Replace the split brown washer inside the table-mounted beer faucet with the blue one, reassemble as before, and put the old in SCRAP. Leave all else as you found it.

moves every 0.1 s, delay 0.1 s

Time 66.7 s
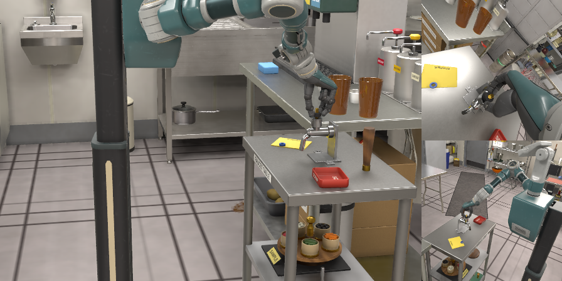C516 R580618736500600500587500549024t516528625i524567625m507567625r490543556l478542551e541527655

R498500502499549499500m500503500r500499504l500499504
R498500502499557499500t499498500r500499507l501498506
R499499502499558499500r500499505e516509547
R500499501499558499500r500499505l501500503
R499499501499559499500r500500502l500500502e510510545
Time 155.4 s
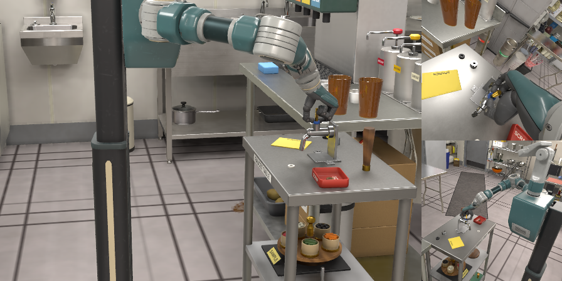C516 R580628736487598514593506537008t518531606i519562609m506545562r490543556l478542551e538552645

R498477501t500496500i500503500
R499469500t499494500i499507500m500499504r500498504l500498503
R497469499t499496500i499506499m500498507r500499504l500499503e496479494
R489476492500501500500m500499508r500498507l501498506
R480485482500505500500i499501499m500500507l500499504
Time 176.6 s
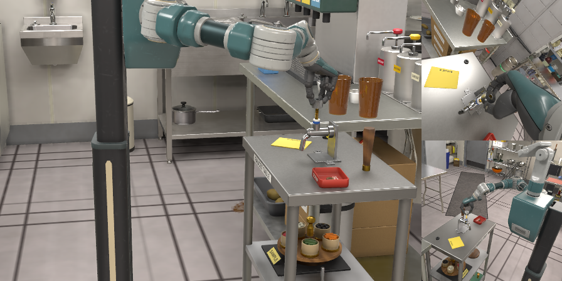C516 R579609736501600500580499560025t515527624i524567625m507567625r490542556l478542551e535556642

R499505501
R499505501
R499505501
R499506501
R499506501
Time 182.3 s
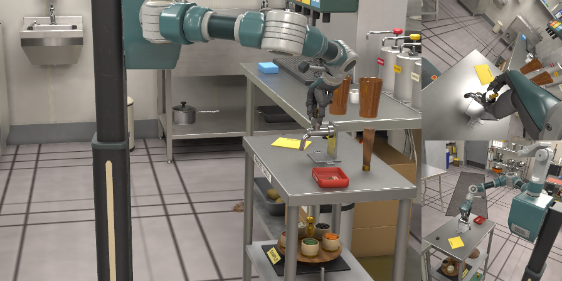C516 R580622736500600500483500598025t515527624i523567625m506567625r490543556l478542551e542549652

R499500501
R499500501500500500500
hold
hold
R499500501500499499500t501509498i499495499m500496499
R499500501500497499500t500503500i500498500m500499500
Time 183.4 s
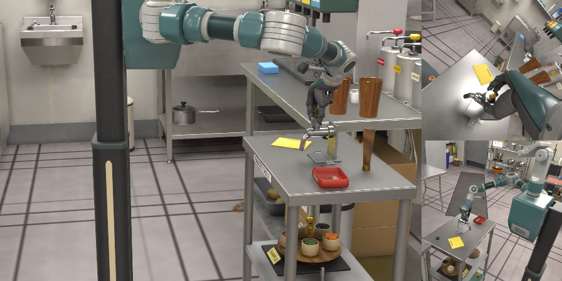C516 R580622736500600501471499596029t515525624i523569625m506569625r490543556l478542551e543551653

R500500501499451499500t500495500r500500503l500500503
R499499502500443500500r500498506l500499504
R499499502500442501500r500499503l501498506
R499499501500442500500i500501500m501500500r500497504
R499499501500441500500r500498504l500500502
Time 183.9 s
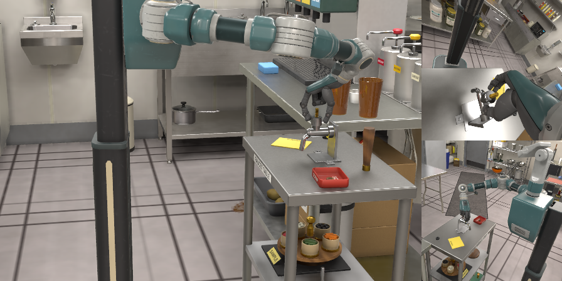C516 R580623736500600501412499547039t515520624i523574625m506574625r490541561l478541555e550554671

R499499501499441500500l500500502
R499499501499442500500
R499499501499442499500r500501501e501486531
R499499500499442499500r500501501
R498499500500441499500
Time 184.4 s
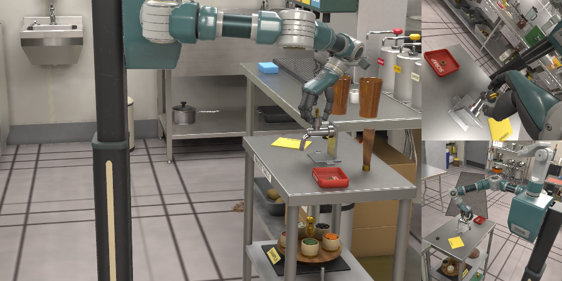C516 R580623736499600501415500447040t515520624i523574625m507574625r490540565l478540559e553551691

R498500501500442500500
R499499501500442500500
R499500500500442500500
R499500500500442500500
R498500500500443500500
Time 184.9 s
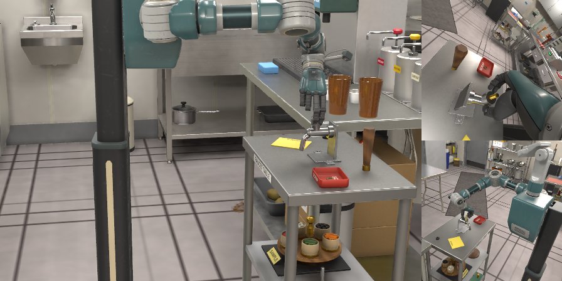C516 R580622736500600500504500400040t515520624i523574625m507574625r490540566l478540559e553542692

R498499500500443500500
R498499500500442500500
R498500501500442500500e493481465
R499500501500443501500
R499500501501443501500
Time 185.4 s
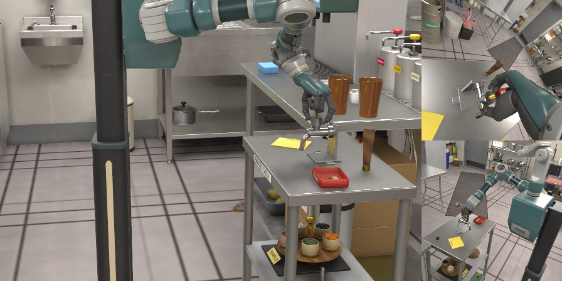C516 R579622736500600500593500462040t515520624i523574625m507574625r490540566l478540559e549530674

R499500501501442501500e484500446
R499499501501442500500
R500499500501446500500
R501498501501466499500
R501498502501487500500
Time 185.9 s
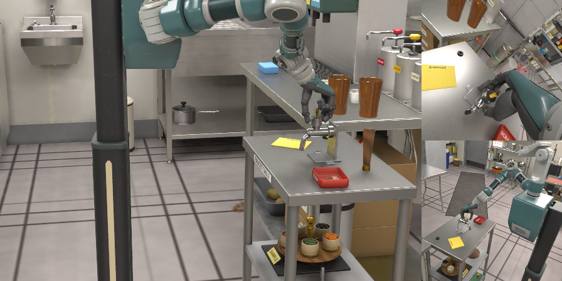C516 R579622736500600499582501557040t515520624i523574625m507574625r490540566l478540559e542527656

hold
hold
hold
R500500500
R500501500
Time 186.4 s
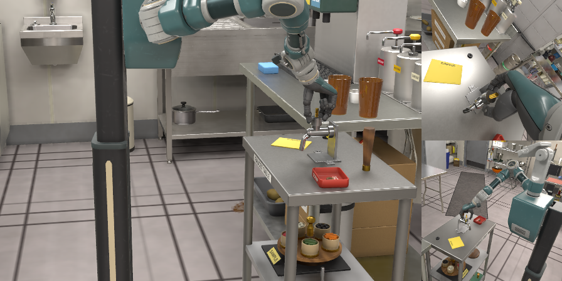C516 R579622736500600500580500560040t515520624i523574625m507574625r490540566l478540559e541526656

hold
hold
R500500501
hold
hold
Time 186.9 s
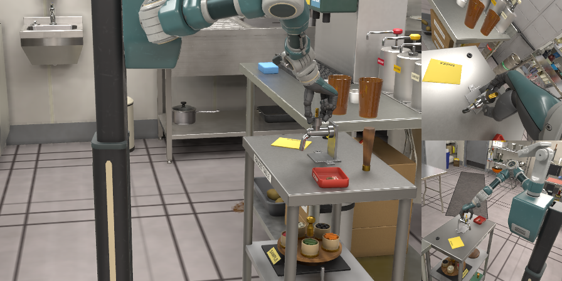C516 R580623736500600500580500560040t515520624i523574625m507574625r490540566l478540559e541526656

R498499501500501500500t500505501i500495500m500495500
R498498501500503500500t500510501e500506496
R498499501500505499500t500506500i500495500m500495500e500511494
R499500501500507499500t500505500i500495500m500495500e501515495
R499500502500512500500t500500499i500495500m500495500e502518496
R499499502500519500500t500506498i500498499m500498499e503521497
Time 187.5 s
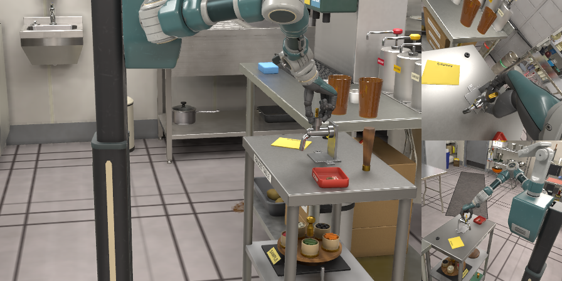C516 R580622736500600500585500553027t515526625i524569626m507567626r490540566l478540559e542532654

R499500501500534500500t501513497i500497499m499497498r500500497l501500498
R499500501499549500500t502518495i499495498m499496497
R499499502499557499500t503514497i499495499r500500497l501500497
R500499502499559499500t503515496i499494498r500500497e517512548
R501499502499559499500m500496499r500500497l501500498e514508550
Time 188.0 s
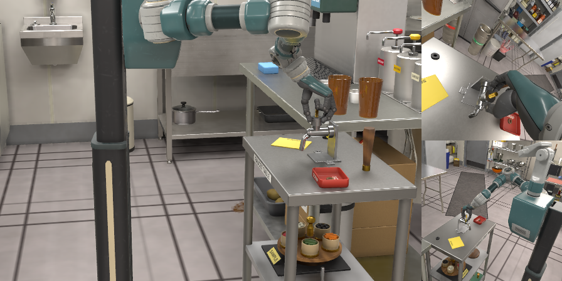C516 R579623736500600501598501481025t514528624i524568625m506566624r490540563l479540557e549541667

R502498502499559499500r500500497l500500498
R502498501499559499500i499495499r500500497l500500498
R502499501499559499500e505515535
R502499501499558500500t505515496r500501497l500501498
R502499500499559500500
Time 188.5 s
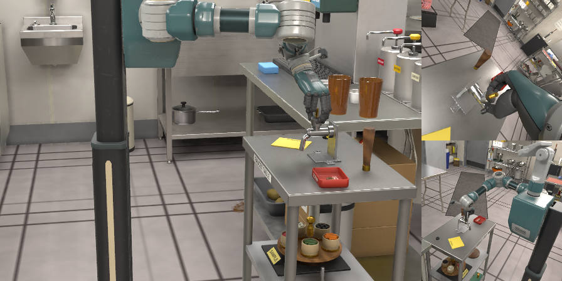C516 R579623736500600500533500405024t513527624i523567625m506566624r490540559l479540554e553549687

R502499500499559499500
R502498500499559499500t506515497r499501499l500501498e500491520
R502498499500559499500
R502498499500559499500
R502499498500559500500i499493498r500502499
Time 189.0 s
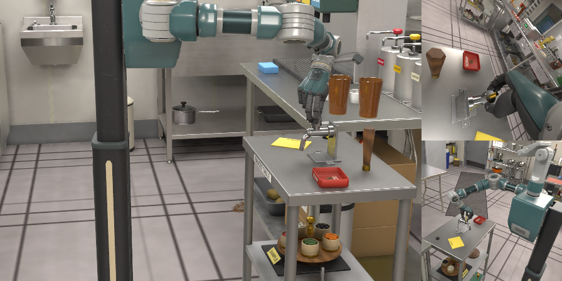C516 R579623737500600500435500424024t514528624i523568625m506567625r490541557l478542551e553551693

R501499498500559499500
R500499498500560499500e499506470
R500499498500560499500
R500499498500559500500
R499499498500559500500e489509448
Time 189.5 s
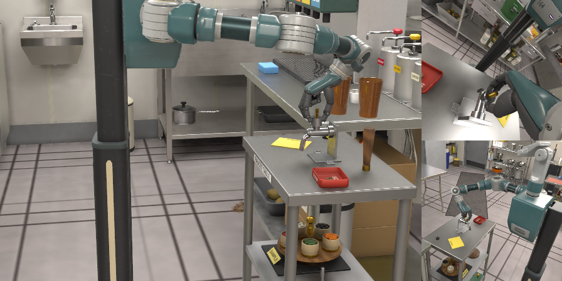C516 R580623737500600499402500518024t514528624i523568625m506567625r490543556l478542551e551555677

R498499499500559499500
R498499499500560499500
R498499499501560499500
R497499500501556500500t506514496
R497499501501536500500
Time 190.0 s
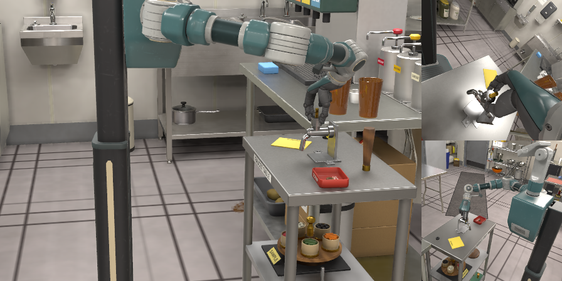C516 R580623736500600499457501590024t514529624i523569625m506567625r490543556l478542551e543555655

hold
hold
hold
R498499501
hold
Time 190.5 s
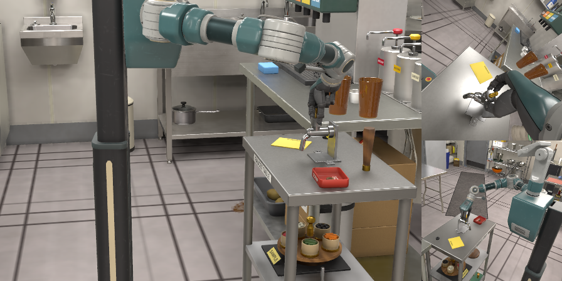C516 R580623736500600500487500599024t515529624i523569625m505567625r490543556l478542551e540553649

hold
hold
R497499502500499500500t502508498i499495499m500497499
R497499502500497500500t500501500i500499500m500499500
R497499502500494500500t500499500i500501500m500501500
R497499502500491500500t500499500i500502500m500502500
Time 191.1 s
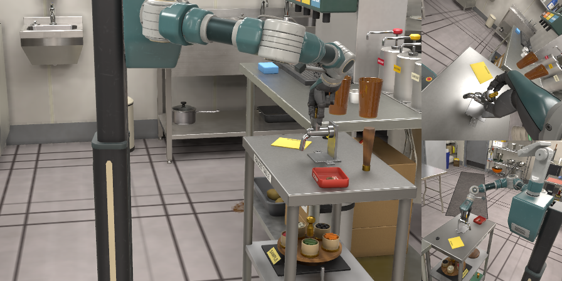C516 R580623736500600500485500599026t515527625i523569625m505567625r490543556l478542551e541554650

R498499501500486499500t501499500i500503500m500502500
R500499501501480499500t501499500i500503500m500503500
R501500501500466500500t501493499i500505500m500506500r500498502l500499502
R500500502500451500500i500503500r500499504l500499503
R500499503500443500500t500495500i500501500m501503500r500498507l501497504
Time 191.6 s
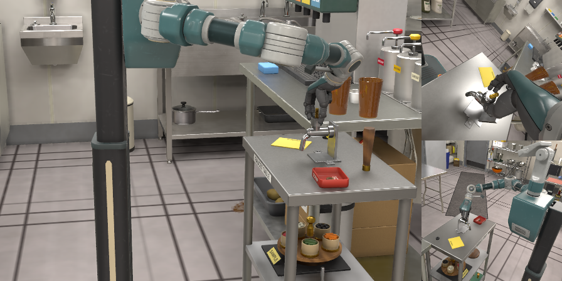C516 R580623735500600500454500589033t515524625i523573625m505571625r490543556l478541551e544556655

R500499502500442500500l501499505
R499499501500442500500r500500504
R499499500500441500500r500500502l500500503
R499499500499441500500r500500502
R499499501499442499500l500500502
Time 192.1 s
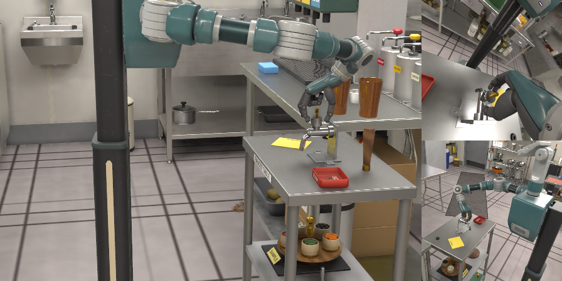C516 R580623736500600501400500507040t515519625i523574625m506574625r490541564l479539557e552557681

R499499501499442499500r500500502e502483530
R499500501499442499500r500499501e501474524
R500499500499442500500
R499500500500442500500
R499500500500442500500
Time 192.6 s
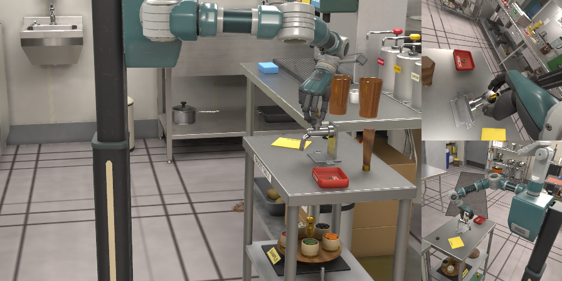C516 R580623736500600500444500417040t515519625i523574625m506574625r490540566l478539559e554548694

R499499500500442500500
R498500500500442501500
R498500501500442501500e498483477
R498500501500443500500
R499499501500443500500
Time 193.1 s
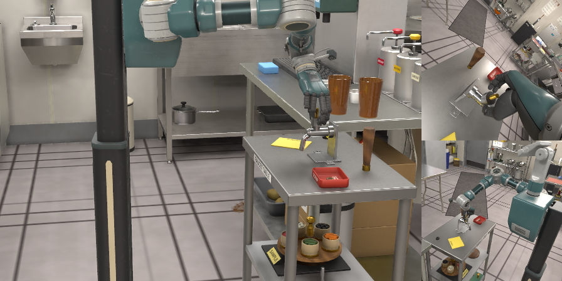C516 R580623736500600500553500415040t515519625i523574625m506574625r490540566l478539559e552537684

R499499500500442500500
R498500500501442500500
R498500501501442500500
R499499501501443500500e485498452
R499499501501444500500e483505452
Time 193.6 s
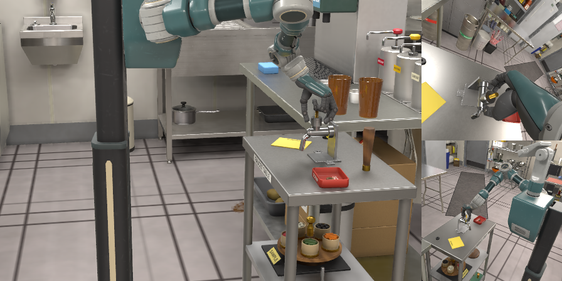C516 R579623736500600500600500492040t515519625i523574625m506574625r490540566l478539559e548531668

R500500501501447500500
R501499501501465500500
R502498501501486500500
hold
hold
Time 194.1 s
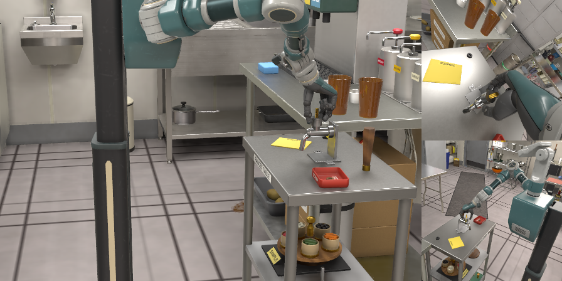C516 R579623736500600500580500561040t515519625i523574625m506574625r490540566l478539559e541529655

R499500500500502500500t500503500i501498500m500498500e500507496
R499500501500503500500t500506500i501493500m500493500e500510495
R499500501500505500500i500490500m500490500e500512495
R499499501500508500500t500505500i500495500m500495500e500512495
R499499501500512499500t500505500i500496500m500496500
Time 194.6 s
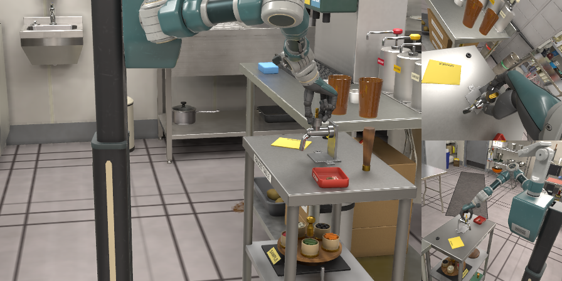C516 R580623736500600500582500557030t515524625i524568625m506568625r490540566l478539559e541532653

R498500501499519500500t500503499i500498499m500499499
R498500501499534500500t501508498i499496499m500496499r500501499l501500499
R499500502499549500500t502513496i498493498m500494497r500500497l501500497e515513530
R500500502500557499500t502514496i498492498m500493497
R500499502499559499500i499492498m500493498r500500497
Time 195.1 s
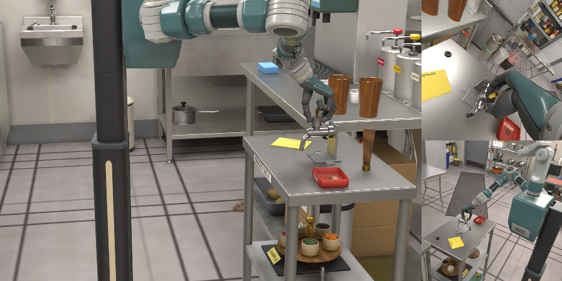C516 R580623736499600500600501502025t515526624i524567625m506566625r490540564l479539557e547540663

R500499501499559499500r500500497l500500498e514509550
R500499501499559499500t503515497l501500498
R500499501499559499500r500500497l501501498
R500499501499559500500r500500497l500501498e505516535
R501499501499558500500e503506533
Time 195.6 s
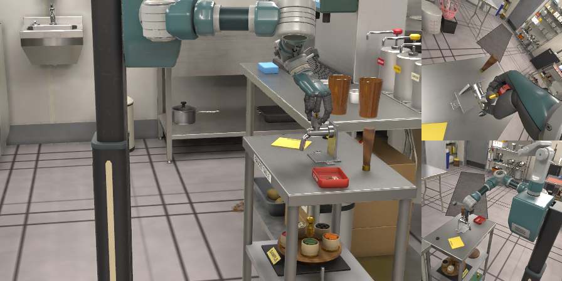C516 R579623736500600500551500414025t514525624i524565625m507565625r490540560l479540554e553547684

R501499501499558500500t505515496m499494498r500501497l500500498
R501499501500559500500
R501499501500559500500l500501498e500501518
R501499500500559499500
R501498501500559499500r499502499
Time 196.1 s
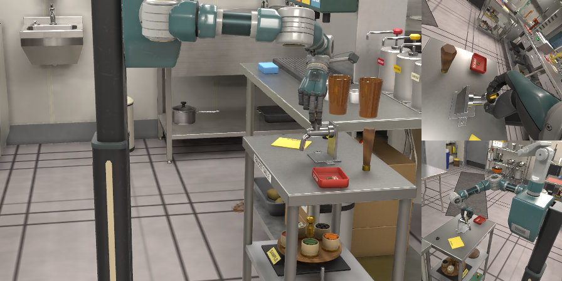C516 R579623736500600500452500412024t515526624i524566625m506566625r490541557l479541551e554549694

R501499500500559500500
R501499500500559500500
R500499500500560499500
R500499500500560499500t502512497i498492498m500492497
R500499500500559499500
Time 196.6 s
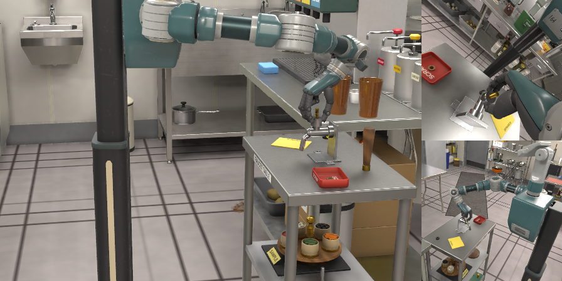C516 R579623736500600499401500487024t516527624i524566625m506566625r490542556l478541551e553555686

R500499500501559499500
R500499500501560499500
R499499500500560499500
R499499500500560499500
R499499500501556499500
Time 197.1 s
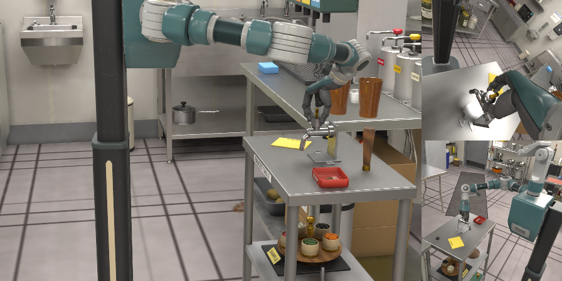C516 R580623736500600499439501579024t516527624i523566625m506566625r490543556l478541551e546556660

R499499501502536500500
R499499501501514500500
hold
hold
hold
